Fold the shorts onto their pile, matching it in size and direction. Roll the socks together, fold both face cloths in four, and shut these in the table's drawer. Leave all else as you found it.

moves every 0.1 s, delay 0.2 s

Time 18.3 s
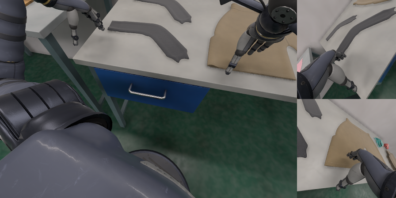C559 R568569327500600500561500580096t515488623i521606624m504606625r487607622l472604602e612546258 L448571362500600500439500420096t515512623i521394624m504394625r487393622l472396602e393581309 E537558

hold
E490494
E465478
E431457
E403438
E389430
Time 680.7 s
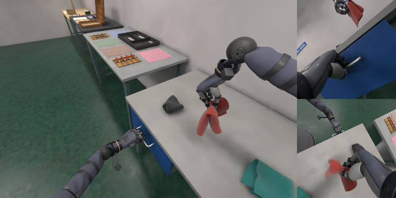C542 R563593343534591476425541552005t515529625i522549625m503548626r487547621l472549610e620556289 L493672352564564542445576467000t515458623i520446625m504447625r487443622l472443610e424632257 E500542

Lt506465479r501507497l503505498
L497498499
L495498498
L493497496
L492497496t505465480l502504499
L491497495498499498500
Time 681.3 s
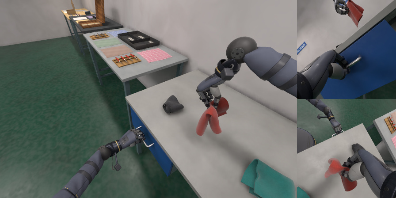C542 R563593343534591476425541552005t515529625i522549625m503548626r487547621l472549610e620556289 L493672352564564541445576467000t515458623i520445625m504447625r487443622l472443609e424632257 E500542

L491497495
L491496495
L492496496
L494496497
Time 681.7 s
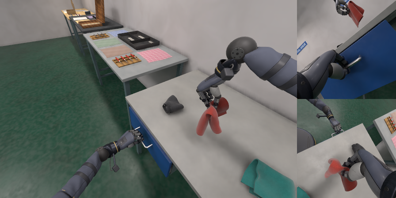C542 R563593343534591476425541552005t515529625i522549625m503548626r487547621l472549610e620556289 L491672351564564541445576466000t514458623i520445625m504447625r487443622l472443609e423632255 E500542

L495496498
L497496498499500498500
hold
R500499499 L499496500
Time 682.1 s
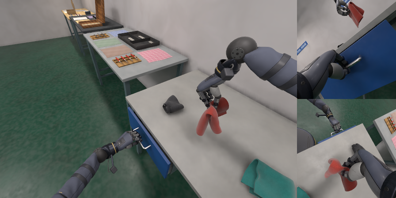C542 R563593343534591476425541552005t515529625i522549625m503548626r487547621l472549610e620556289 L489672349564565541445576465000t514458623i520446625m504447625r487443622l472443609e421632254 E500542

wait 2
L495496497
L491496494m501506497
L485496491
L480496488
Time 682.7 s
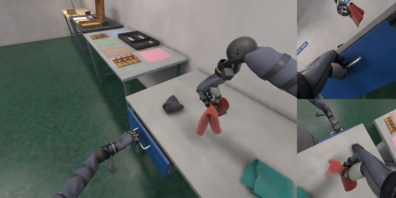C542 R563592343534591476425541552005t515529625i522549625m503548626r487547621l472549610e620556289 L488672349565564541446577466000t514458623i520446625m504447625r487443622l472443609e421632253 E500542

L479496487e482496488
L479496487
L480496487
L480496487
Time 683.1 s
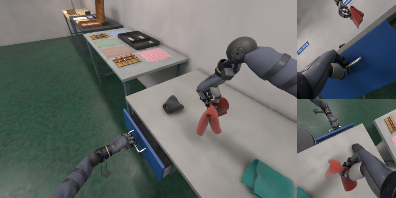C542 R563592343534591476425541552005t515529625i522549625m503548626r487547621l472549610e620556289 L481672344565564541446577465000t514458623i520446625m505447625r487443622l472443609e415631248 E500542

L480496488
L480495487
L479495487499500499500
L479496487
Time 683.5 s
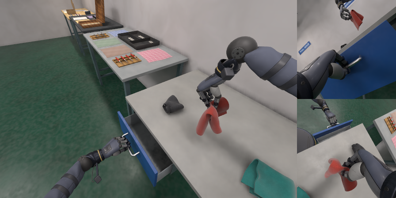C542 R563592343534591476425541552005t515529625i522549625m503548626r487547621l472549610e620556289 L472672339565564541446577465000t514459623i520446625m505447625r487443622l472443609e411630243 E500542

L480496487
L480495487e486492490
L480495487
L480495487
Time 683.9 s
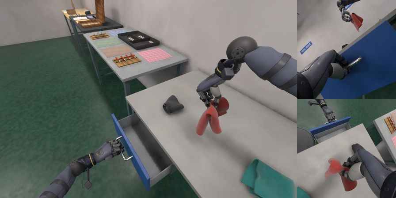C542 R563592343534591476425541552005t515529625i522549625m503548626r487547621l472549610e621556289 L464672333565564541446577465000t514459624i520446625m505447625r487444622l472443609e406628237 E500542

L480495487
L480495487
L480495487
L480496487
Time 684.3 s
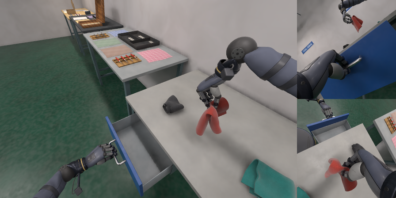C542 R563593343534591476425541552005t515529625i522549625m503548626r487547621l472549610e621556288 L456672328565564541446577465000t514459624i520447625m505447625r487444622l472443609e402626233 E500542

L484496489i499519491m500505497l502505498
L489495493
L494495496
Li497517492m500504498l501504499
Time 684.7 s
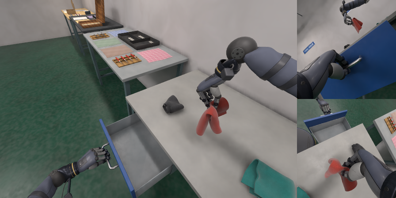C542 R564593343534591476425541552005t515529625i522549625m503548626r487547621l472549610e621556289 L448672323565564541446577465000t514459624i521447625m505448625r487444621l472443609e399624229 E500542

hold
L499496498
Li493514493
hold
